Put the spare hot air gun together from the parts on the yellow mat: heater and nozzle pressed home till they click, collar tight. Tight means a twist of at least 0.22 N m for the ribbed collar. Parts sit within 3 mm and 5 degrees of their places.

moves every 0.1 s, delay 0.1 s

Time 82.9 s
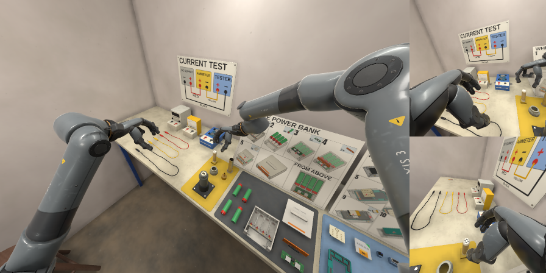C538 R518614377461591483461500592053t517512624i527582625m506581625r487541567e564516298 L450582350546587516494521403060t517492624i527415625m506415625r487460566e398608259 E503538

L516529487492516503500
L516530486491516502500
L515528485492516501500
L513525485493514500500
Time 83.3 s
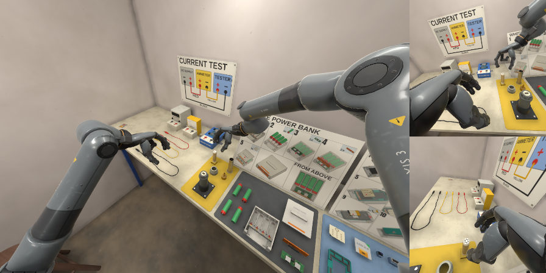C538 R518614377461591483461500592053t517512624i527582625m506581625r487541567e564516298 L457595344543590493468508405060t517492624i527415625m506415625r487460566e397608258 E503538

L509518488494510500500
L505510493497506500500
L502504497499503500500
hold
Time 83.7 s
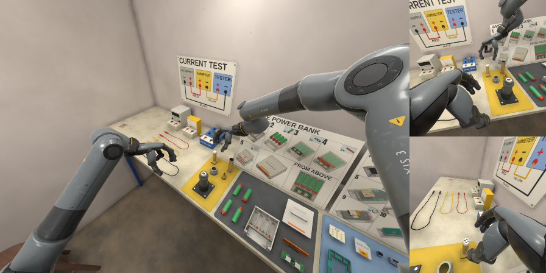C538 R518614377461591483461500592053t517512624i527582625m506581625r487541567e564516298 L461604339540589480453501412060t517492624i527415625m506415625r487460566e398608257 E503538

L500499500
hold
hold
R499503499t500501500i500499500m500499500
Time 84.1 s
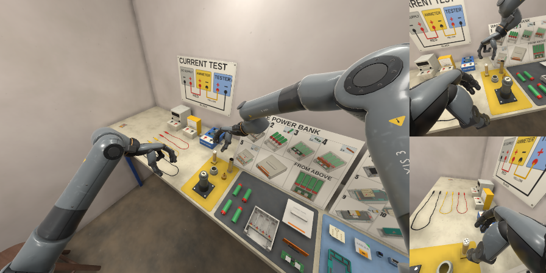C538 R518614377461591483461500592053t517512624i527582625m506581625r487541567e564516298 L461604338540589479453500412060t517492624i527415625m506415625r487460566e398608257 E503538

R497507499t500505500i500495500m500495500
R495512498
R493516496t500505500i500495500m500495500
R492518495t500504500i500495500m500495500
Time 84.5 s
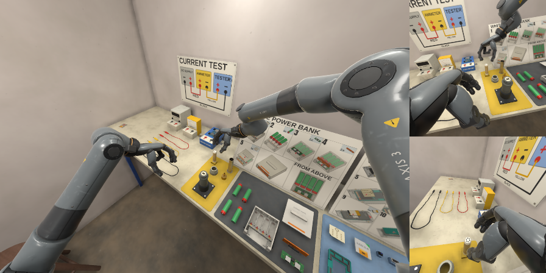C538 R517617377461591483461500592046t517516624i526578625m506578625r487541567e564517299 L461604338540589479453500412060t517492624i527415625m506415625r487460566e398608257 E503538

R493518496t500504500i500495500m500495500
R495514497t500504500i500495500m500495500
R496508498t500504500i500495500m500495500e495503502
Rt500504500i500495500m500495500
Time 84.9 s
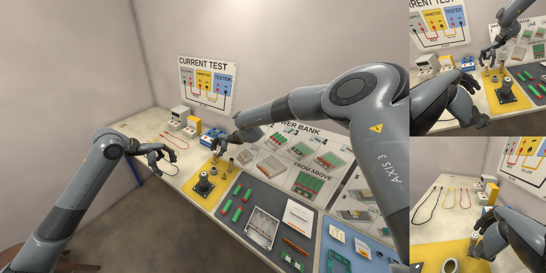C538 R514624375461590483461500592035t517521624i526572625m506571625r487541567e563522301 L461604338540589479453500412060t517492624i527415625m506415625r487460566e398608257 E503538

Rt500504500i500495500m500495500
R501500500t500505500i500495500m500495500
Rt500505500i500495500m500495500
Rt500505500i500495500m500495500
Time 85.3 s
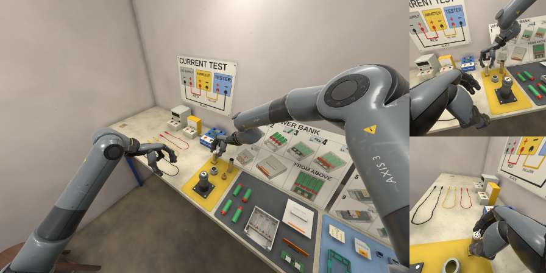C538 R513625375461591483461500592024t517525624i525566625m506565625r487541567e562522301 L461604338540589479453500412060t517492624i527415625m506415625r487460566e398608257 E503538

Rt500505500i500495500m500495500
Rt500505500i500495500m500495500
Rt500500499i500499500m500495500
Rt500503499i500498499m500499499
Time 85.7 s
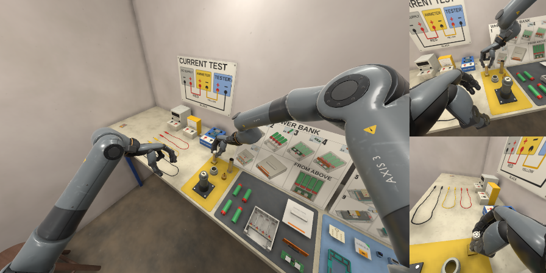C538 R513625375461591483461500592014t517530624i525561625m506559625r487541567e562522301 L461604338540589479453500412060t517492624i527415625m506415625r487460566e398608257 E503538

Rt501514496i499493498m500495497r500500498
R500499500t502524492i499489496m500492495r500500497
R500494500i499489496m500491495r500500497
R500487499i499488496m500490495r500500497
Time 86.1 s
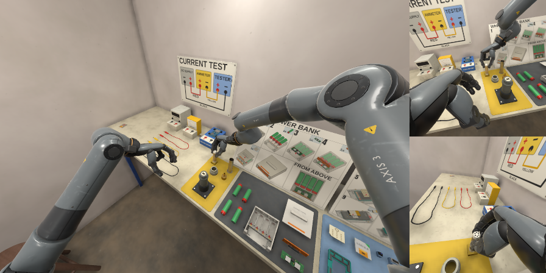C538 R513625375461591483461500592012t516531623i525560625m506558625r487541565e562522301 L461604338540589479453500412060t517492624i527415625m506415625r487460566e398608257 E503538

R499476498t504521493m500489495r500500497
R498465495t504522493r500500497
R495459485501500499500t504525491i499486495m500487494r500500497
R492458475501499498500t505527489i499484494m500486493r500500497
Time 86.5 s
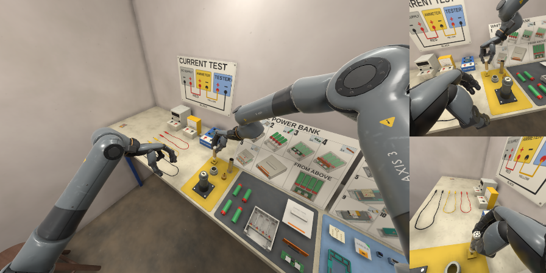C538 R513615374461590484461500592011t516532623i525560625m506559625r487541561e561514297 L461604338540589479453500412060t517492624i527415625m506415625r487460566e398608257 E503538

R489460467t505528488i499483493m500485492
R487466461500499498500r500501498
R486478458
R486489458500499498500r500501499
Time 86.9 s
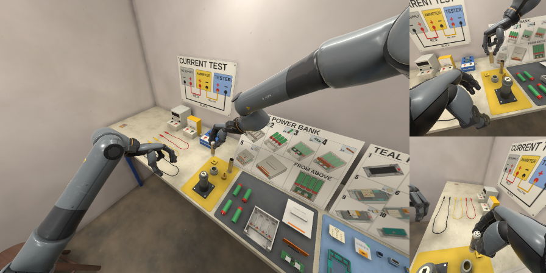C538 R508598361463592485461499592010t516533623i525560625m506559625r487541558e559497285 L461604338540589479453500412060t517492624i527415625m506415625r487460566e398608257 E503538

R487496460
R489499464500499499500r500501499
R492500474500499499500
R495500484
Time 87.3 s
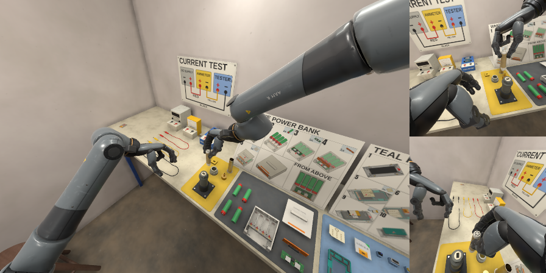C538 R503595342465593485460499592010t516533623i525560625m506559625r486542557e559487274 L461604338540589479453500412060t517492624i527415625m506415625r487460566e398608257 E503538

R497500493
hold
R500500500
hold
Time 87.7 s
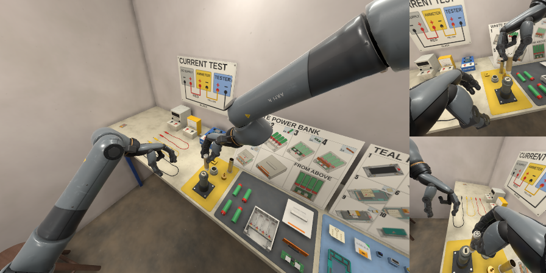C538 R501595339466593485460500591010t516533623i525560625m506559625r486543557e559487273 L461604338540589479453500412060t517492624i527415625m506415625r487460566e398608257 E503538

hold
R500501499
R498502498501501501500
R496504496502503502500
R496505494502503503500
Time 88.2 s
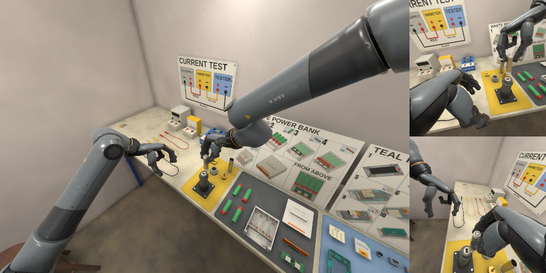C538 R501596338465593486461498592010t516533623i525560625m506559625r486543557e560487274 L461604338540589479453500412060t517492624i527415625m506415625r487460566e398608257 E503538

R497504494502503503500
R498503497501502502500t506527489
R499502499
R499502500
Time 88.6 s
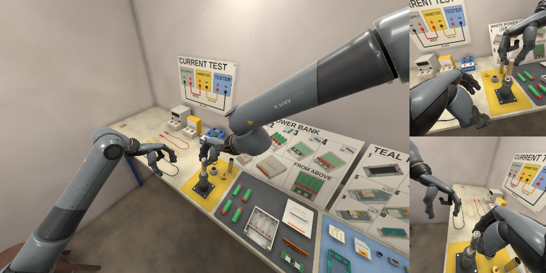C538 R499598336461592490464495593010t517533623i525560625m506559625r486543557e565490276 L461604338540589479453500412060t517492624i527415625m506415625r487460566e398608257 E503538

R499502500
R500502500
R501503500
R500503499
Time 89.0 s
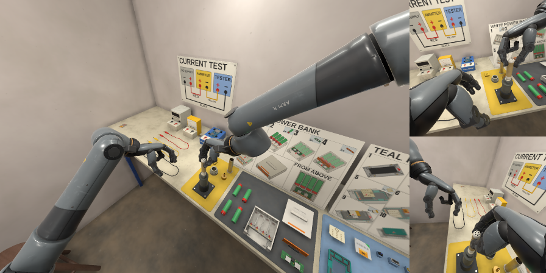C538 R499599337461592490464495593010t517533623i525560625m506558625r486543557e566490276 L461604338540589479453500412060t517492624i527415625m506415625r487460566e398608257 E503538

R500502499
L500500500
hold
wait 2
R500503500
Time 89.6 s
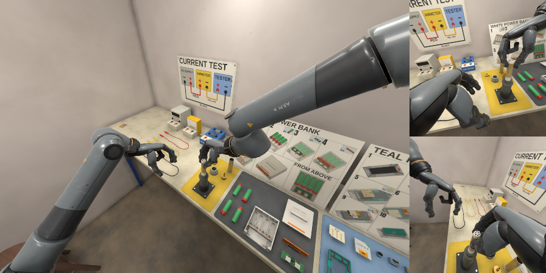C538 R499599336461592490464495593011t517533623i525560625m506559625r486543557e567491277 L461604338540589479453500412060t517492624i527415625m506415625r487460566e398608257 E503538

R500505500
R500506500
R501506500
R501508499
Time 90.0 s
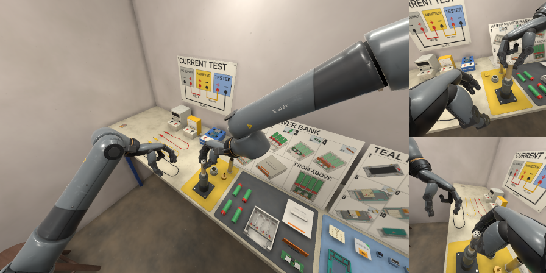C538 R499601337461591490464495593010t518533623i525560625m506558625r486543557e568492278 L461604338540589479453500412060t517492624i527415625m506415625r487460566e398608257 E503538

R501510499
hold
R500509500t502529488i499484494m500486493
hold
